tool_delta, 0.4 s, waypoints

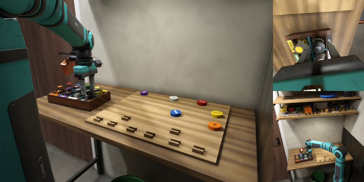R -231 250 780, 0 100 0, -37 0 -93, 55. Camera 331, -1 31 95, 100 2 0

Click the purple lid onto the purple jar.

R509490473500500499500
